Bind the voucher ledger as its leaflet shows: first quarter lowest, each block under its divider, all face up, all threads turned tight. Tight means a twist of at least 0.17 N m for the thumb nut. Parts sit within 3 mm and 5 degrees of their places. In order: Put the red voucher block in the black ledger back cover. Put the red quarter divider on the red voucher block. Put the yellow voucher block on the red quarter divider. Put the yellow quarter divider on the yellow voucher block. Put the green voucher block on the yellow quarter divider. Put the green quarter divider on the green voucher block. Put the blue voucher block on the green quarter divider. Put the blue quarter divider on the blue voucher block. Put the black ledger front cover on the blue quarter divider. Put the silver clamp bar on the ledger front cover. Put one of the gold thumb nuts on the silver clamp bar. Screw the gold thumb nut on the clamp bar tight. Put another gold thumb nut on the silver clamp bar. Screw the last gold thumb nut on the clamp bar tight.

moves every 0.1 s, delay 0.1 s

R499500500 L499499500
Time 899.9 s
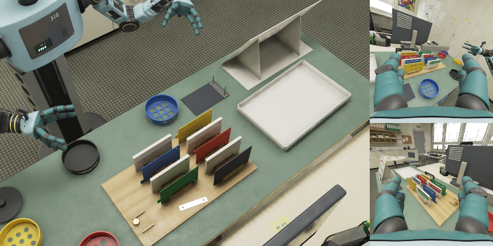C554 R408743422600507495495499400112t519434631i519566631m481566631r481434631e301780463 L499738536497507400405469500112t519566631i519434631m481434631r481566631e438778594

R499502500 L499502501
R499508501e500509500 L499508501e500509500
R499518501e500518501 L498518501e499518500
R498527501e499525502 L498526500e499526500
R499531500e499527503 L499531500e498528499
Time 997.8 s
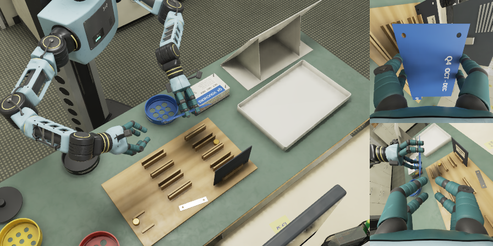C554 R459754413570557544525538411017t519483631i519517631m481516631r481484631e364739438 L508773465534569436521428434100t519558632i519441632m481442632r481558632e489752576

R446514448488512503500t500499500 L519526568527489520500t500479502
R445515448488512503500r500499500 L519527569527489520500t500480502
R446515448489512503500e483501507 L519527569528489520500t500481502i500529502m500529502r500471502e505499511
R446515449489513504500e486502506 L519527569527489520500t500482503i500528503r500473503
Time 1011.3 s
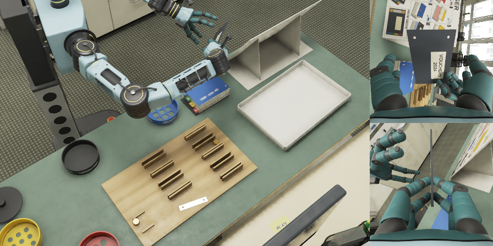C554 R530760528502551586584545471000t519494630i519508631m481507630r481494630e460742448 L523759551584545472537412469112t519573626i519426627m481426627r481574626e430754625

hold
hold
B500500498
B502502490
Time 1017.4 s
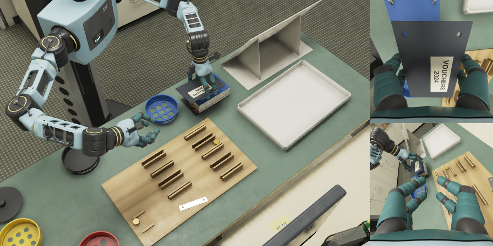C554 R473751427565551556535545418019t519482631i519518631m481517631r481483631e373740436 L521794511503600496558495419107t519562631i519439632m481439632r481563631e495751585

L504525518
L501519509
L500512504
L499507502
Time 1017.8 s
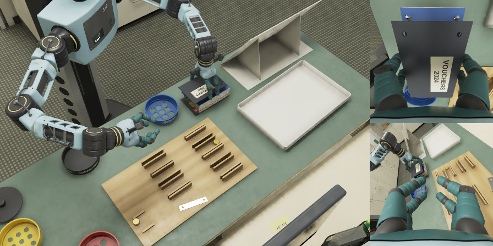C554 R473751427565551556535545418019t519482631i519518631m481517631r481483631e373740436 L521800514500600500559500419107t519562631i519439632m481439632r481563631e494753586

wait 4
Lt500482504m500530504r500469504
hold
R499499501
L499499501
Lm500531503r500468504
hold
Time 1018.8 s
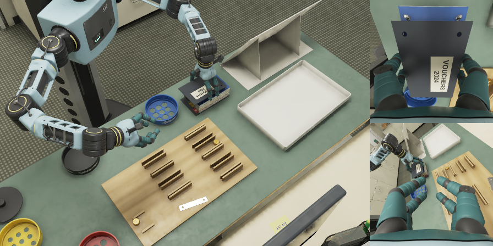C554 R473751427565551556535545418019t519482631i519518631m481517631r481483631e373740436 L521801514501600500559500419107t519562631i519439632m481439632r481563631e494754586

hold
R488504494500502506500 L504499504
R475510486500504513500 L509499508
R458518475500509522500 L512500510501500500500
R447523469501513528500 L512501511
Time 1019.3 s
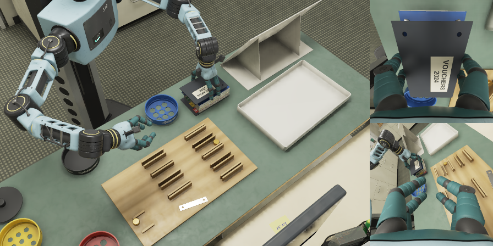C554 R464755421560560553522551417019t519482631i519518631m481517631r481483631e371740436 L524801515500600500559500419107t519562631i519439632m481439632r481563631e495753586

R439526464501517533500 L508504508
R435527463502521535500 L504506504500500500500
R434526463502525536500 L500509502
R434526464502529535500 L499510501
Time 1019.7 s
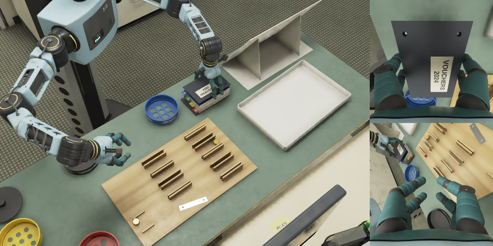C554 R445764410546577544487555417019t519482631i519518631m481517631r481483631e365739438 L526803517500600501559501419107t519562631i519439632m481439632r481563631e495754586

R433525464501533535500 L498509501
R433525465500537534500 L499506501t500486503i500524503m500523503r500476504
R432526465499540532500 L499503501t500496501i500508502m500508502r500492502
R432527465498543530500 Lt500501500i500499500m500499500r500501500
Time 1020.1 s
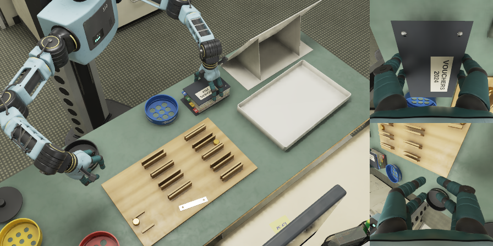C554 R422773398529591530436542435019t519482631i519518631m481517631r481483631e359739440 L526805517500600501559501419108t519563631i519438631m481439631r481563631e494755586

R433527465496545528500 Lt500503500i500497500m500497500r500503500
R434528465495547526500 L499499501t500505499i500496499m500496499r500505499
R435529464493547522500 L499495501t500509496i500490496m500490496r500509496
R435530464492547519500e487502505 L499490502t500507496i500492496m500492496r500507496
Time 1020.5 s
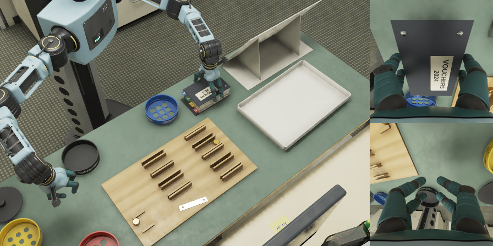C554 R399783385512598516404516479019t519482631i519518631m481517631r481483631e353738442 L526805516500600501559500419112t519569630i519433630m481433630r481569630e494755586

R434531463491545515500e489503505 L500483502t500504497i500494497m500494497r500504497
R436530465491542512500 L500477502t500500499i500498499r500501499
R443525470492535508500 L500472501
R454518477493527506500 L499472501
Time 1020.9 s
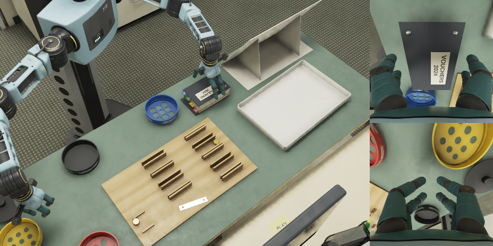C554 R376794372502600503405501531019t519482631i519518631m481517631r481483631e350739443 L526797516500600501559500419112t519572627i519428627m481428627r481572627e495752586

R471511486495517503500 L499480501
R486506494 L499491502
R495502499
hold
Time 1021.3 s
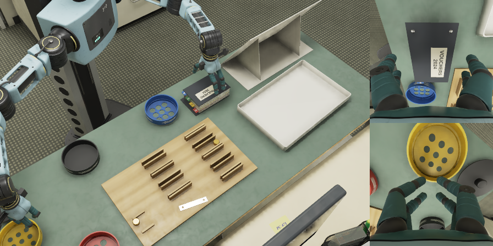C554 R370797369500600500409500541019t519482631i519518631m481517631r481483631e350739443 L526794517500600501559500419112t519572627i519428627m481428627r481573627e495750586

hold
L499500501
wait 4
B499499504
B498496514
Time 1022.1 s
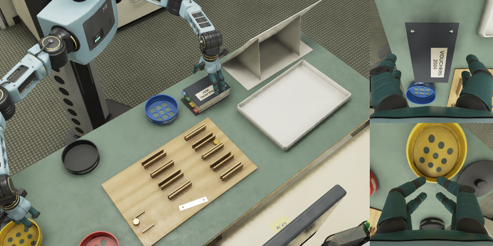C554 R371797369500600500409500541019t519482631i519518631m481517631r481483631e350739443 L526794517500600501560501420112t519572627i519428627m481428627r481573627e495750586

B496493525
B494491535
B493489544
B492486554
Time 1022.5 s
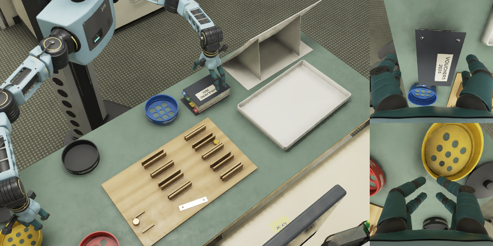C554 R383797366500600500406500533019t519482631i519518631m481517631r481483631e358739438 L526794525500600501566501424112t519572627i519428627m481428627r481573627e489750594

B490484562
B489482569
L499499501 B488480574
B488479578
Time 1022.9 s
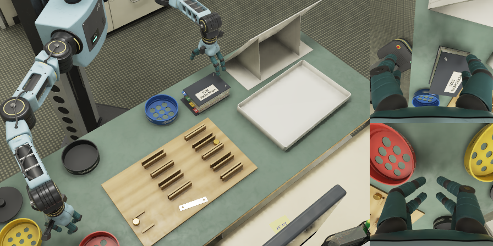C554 R413797364500600500401500515019t519482631i519518631m481517631r481483631e377739429 L525794546500600501578500438112t519572627i519428627m481428627r481573627e475750607

B488479581
B488478583
B487478584
B487478583
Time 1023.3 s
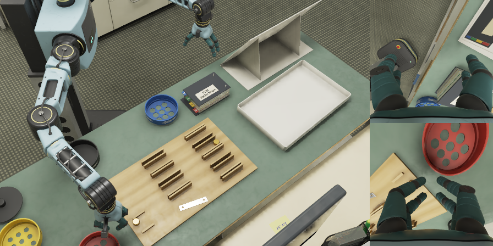C554 R457797369500600500401500489019t519482631i519518631m481517631r481483631e401739423 L516794575500600501592500461112t519572627i519428627m481428627r481573627e454750619

B488479580
B488480576
B489481571
B490483564
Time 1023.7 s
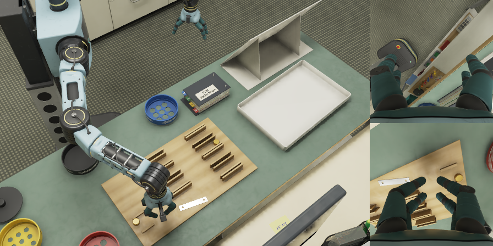C554 R487797381500600500405500469019t519482631i519518631m481517631r481483631e425739422 L504794594500600501598500480112t519572627i519428627m481428627r481573627e433750626

B491485557
B492487549
B494490540
B495493529
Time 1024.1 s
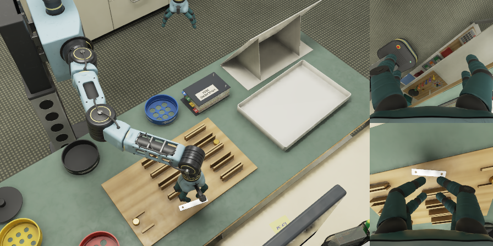C554 R509797394500600500411500455019t519482631i519518631m481517631r481483631e440739425 L493794607500600501600500496112t519572627i519428627m481428627r481573627e418750628

B497495519
hold
hold
hold
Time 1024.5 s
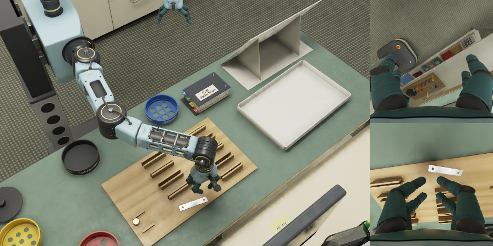C554 R516797399500600500413500450019t519482631i519518631m481517631r481483631e444739426 L489794611500600501600500500112t519572627i519428627m481428627r481573627e415750628

hold
hold
Rt500498501i500502501m500502501r500498501
Rt500488504i500512504m500513504r500487504
Rt500471504i500529504m500530504r500470504
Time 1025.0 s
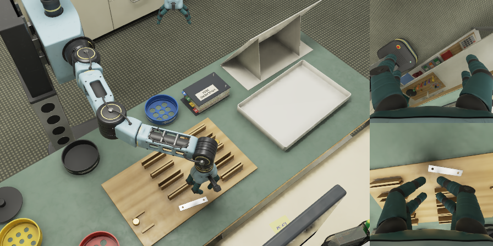C554 R516797399500600500413500451021t519481631i519519632m481518631r481482631e444739426 L489794611500600501600500500112t519572627i519428627m481428627r481573627e415750628

Rt500463501i500541500m500541500r500459500
Rt500466497i500537497m500537497r500463497
Rt500478496
Ri500512497
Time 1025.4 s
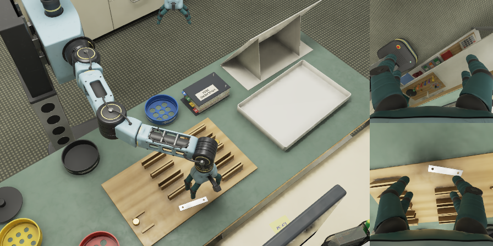C554 R516797399500600500413500451107t519438632i519561633m481562633r481438633e444739426 L489794611500600501600500500112t519572627i519428627m481428627r481573627e415750628

hold
Ri500502499
R499502499t500510499i500490499m500490499r500510499
R499509497t500512500i500488500m500489500r500511500
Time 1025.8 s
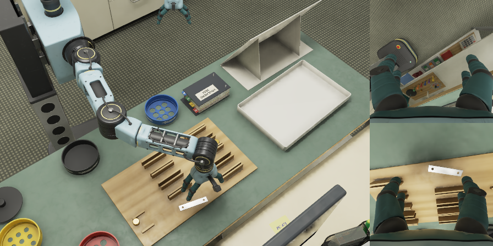C554 R516797398500600500413500451111t519437631i519564632m481564632r481436632e444739426 L489794611500600501600500500112t519572627i519428627m481428627r481573627e415750628

R499517496t500511499i500489499m500490499r500511499
R499523497t500512499i500490499m500490499r500510499
R499523499t500512497i500489500m500489500r500511500
R499519500t500513489i500488494m500488495r500512494
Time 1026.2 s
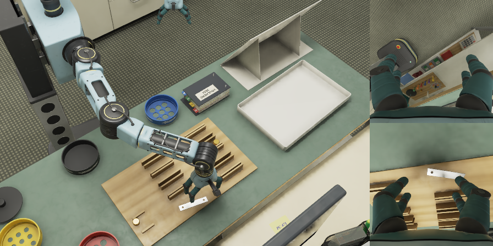C554 R516804397500600500413500451080t519454630i519549631m481550631r481451631e445740427 L489794611500600501600500500112t519572627i519428627m481428627r481573627e415750628

R498513501t500518482i500488488m500488488r500512488
R498507501t500515484i500483482m500483482r500517482
R498503501t500511489i500486485m500486485r500514485
Rt500504497i500489489m500489489r500511489
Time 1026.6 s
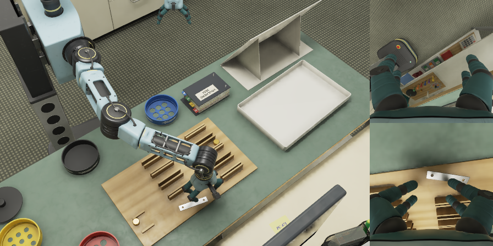C554 R516808397500600500413500451042t519473612i519531616m481531616r481469616e446740427 L489794611500600501600500500112t519572627i519428627m481428627r481573627e415750628

R499500500t500503498i500493493m500493493r500507493
Rt500502498i500498497m500498497r500502497
Ri500498498m500498498r500502498
Rt500502499i500496498m500496498r500504498
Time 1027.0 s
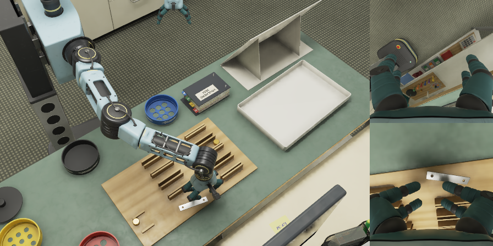C554 R516808397500600500413500451032t519476609i519524609m481524609r481476609e446740427 L489794611500600501600500500112t519572627i519428627m481428627r481573627e415750628

Rt500501500i500499499m500499499r500501499
Rt500499500
Rt500499500
R499499502
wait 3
R499502501
R499506501499500501500
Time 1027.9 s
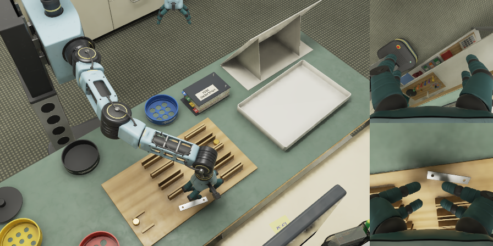C554 R516808398500600500413500451032t519476609i519524609m481524609r481476609e446740427 L489794611500600501600500500112t519572627i519428627m481428627r481573627e415750628

R499515502495500508500
R499522502492500514500
R499524502491500515500
R499521501493500510500
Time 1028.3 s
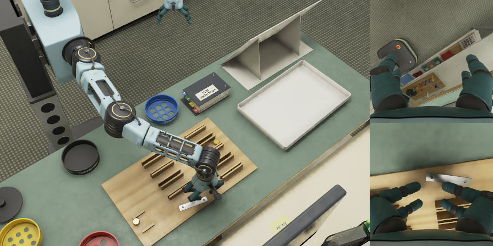C554 R516813398490599495414489451032t519476609i519524609m481524609r481476609e454743432 L489794611500600501600500500112t519572627i519428627m481428627r481573627e415750628

R498515501
R497510500
R494505499
R491502498500500500500
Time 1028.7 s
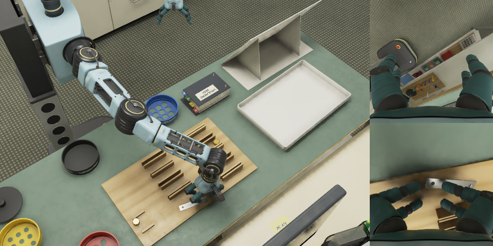C554 R515819398484598491414481452032t519476609i519524609m481524609r481476609e457745434 L489794611500600501600500500112t519572627i519428627m481428627r481573627e415750628

R485501495
R481501493
R477500491r500500501
R476500491
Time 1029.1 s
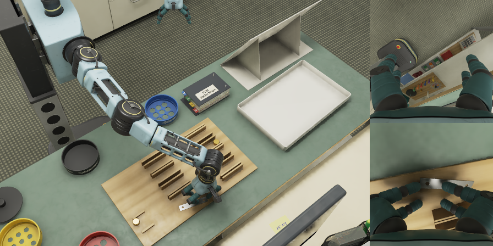C554 R511819396484598490414482452032t519476608i519524609m481524609r481476608e452743430 L489794611499600501600501500112t519572627i519428627m481428627r481573627e415750628

R476500491t500500501
R477500491
R477500491
R476501491t500501501r500500501
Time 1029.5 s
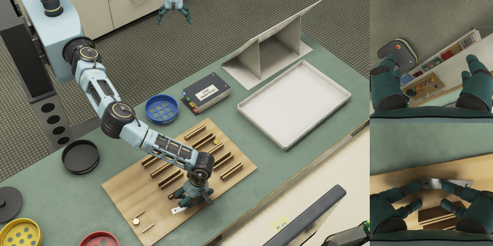C554 R504819393484598490414482452032t519476609i519524609m481524609r481476609e445740427 L489794611499600501600501500112t519572627i519428627m481428627r481573627e415750627

R476501492
R476501492
R476501491r500500501
R476501491e484498493
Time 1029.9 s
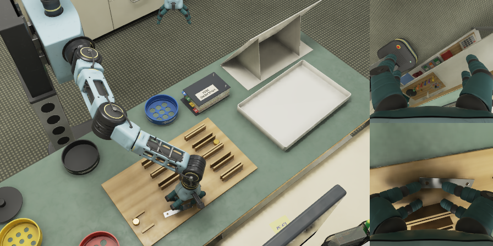C554 R496819391484598491414482452031t519476609i519524609m481524609r481476609e439737424 L489794611500600501600500500112t519572627i519428627m481428627r481573627e415750627

R479501492
R482500494r500501502
R488493496502500498500
R493485498504500494500t500499500
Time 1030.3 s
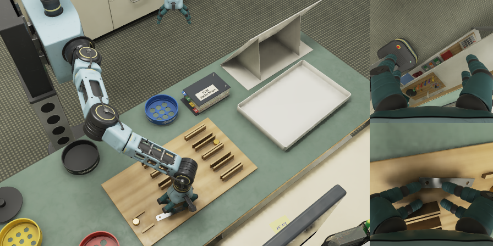C554 R491819389484598491414482452031t519476609i519524609m481524609r481476609e434736422 L489794611500600501600500500112t519572627i519428627m481428627r481573627e415750627

R496473499507500489500r500500501
R496467499509496486500r500500499
R494472497508478489500
R493483494505457494500
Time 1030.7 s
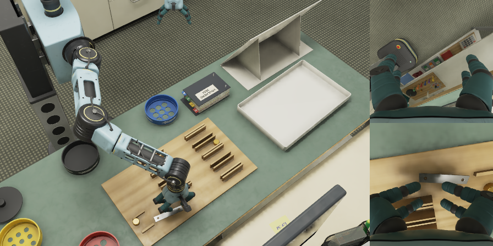C554 R490811388497600498414496448032t519476609i519524609m481524609r481476610e424734420 L489794611499600501600501500112t519572627i519428627m481428627r481573627e415750627

R492493491502441498500
R492497490500435500500
R491497490500433500500
R491497491500434500500
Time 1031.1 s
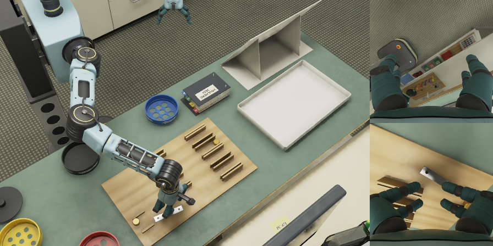C554 R488808385500600500464500407032t519475609i519524609m481524609r481477610e421734420 L489794611499600501600501500112t519572627i519428627m481428627r481573627e415750627

R492496492500442500500
R493496494500454500500
R496497496500471500500
R498499499
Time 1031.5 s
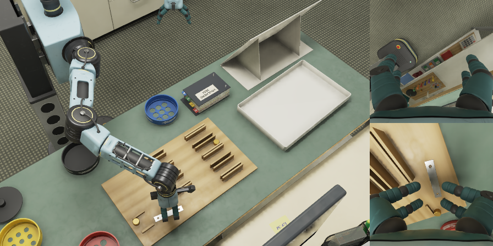C554 R486807383500600500528500404032t519475609i519524609m481524609r481477610e420735420 L489794611500600501600500500112t519572627i519428627m481428627r481573627e415750627

R499500500
hold
hold
R496506498500498500500
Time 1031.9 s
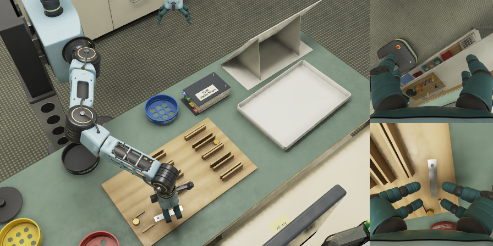C554 R486807383500600500535500406032t519475609i519524609m481524609r481477610e421735420 L489794611500600501600500500112t519572627i519428627m481428627r481573627e415750627

R494513496500496500500
R493521495500495500500
R493525495500495500500
R495524497500496500500
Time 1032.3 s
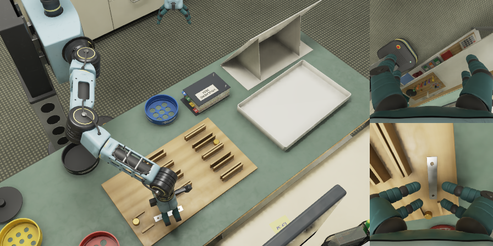C554 R484813381500600501540501408032t519475609i519524609m481524609r481477610e421737420 L489794611500600501600500500112t519572627i519428627m481428627r481573627e415750627

R497520498
R498514500
R499510500t500505500i500495500m500495500r500505500
R498506500
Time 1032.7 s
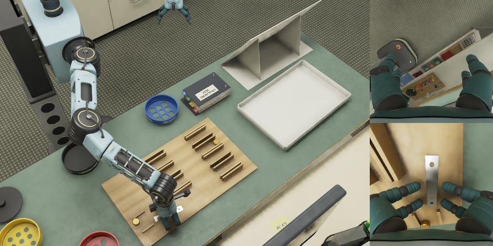C554 R483820380500600501541501409031t519476609i519523609m481524609r481477610e423739420 L489794611500600501600500500112t519572627i519428627m481428627r481573627e415750627

Rt500505500i500495500m500495500r500505500
Rt500505500i500495500m500495500r500505500
Rt500505500i500495500m500495500r500505500
Rt500505500i500495500m500495500r500505500
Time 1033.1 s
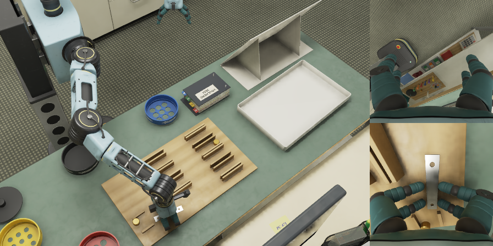C554 R483820380500600501541501409018t519483609i519517609m481517609r481483609e423739420 L489794611500600501600500500112t519572627i519428627m481428627r481573627e415750627

Rt500505500i500495500m500495500r500505500
Rt500505500i500500501m500495500r500505500
Rt500500499i500499500m500499500r500501500
Rt500502498i500496498m500497498r500503498
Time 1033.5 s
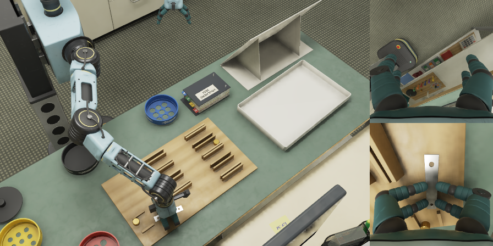C554 R483820380500600501541501409011t519487609i519514609m481513609r481487609e423739420 L489794611500600501600500500112t519572627i519428627m481428627r481573627e415750627

Rt500503498i500494497m500496497r500504497
R499497501t500503499m500496498
R499493501i500496498
R499489501
R499484501
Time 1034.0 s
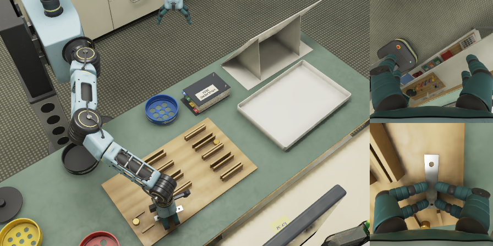C554 R483818380500600501541501409009t519488609i519513609m481513609r481488609e423738420 L489794611499600501600501500112t519572627i519428627m481428627r481573627e415750627

R498469501
R499454501e489491500
R501443506500498500500
R504442514500495500500
